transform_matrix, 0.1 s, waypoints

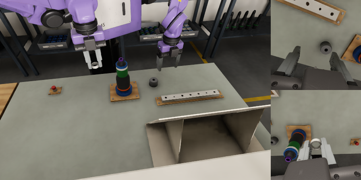R 367 -194 255, 0 -1 -100, -25 -97 1, 25. L 409 120 137, 0 0 -100, -25 -97 0, 70. Base. Camera 838 -314 601, -59 36 -72, 53 85 -2
right matrix: 0.967 -0.254 0.003 0.367 -0.254 -0.967 -0.012 -0.194 0.006 0.010 -1.000 0.255; gripper: 0.025
left matrix: 0.968 -0.252 0.001 0.409 -0.252 -0.968 0.004 0.120 0.000 -0.004 -1.000 0.137; gripper: 0.070
base: 0.000 0.000 0.000

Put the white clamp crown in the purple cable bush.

right matrix: 0.967 -0.255 0.001 0.340 -0.255 -0.967 -0.002 -0.114 0.001 0.002 -1.000 0.256; gripper: 0.000
left matrix: 0.965 -0.261 0.001 0.410 -0.261 -0.965 -0.004 0.120 0.002 0.004 -1.000 0.137
base: 0.000 0.000 -0.001
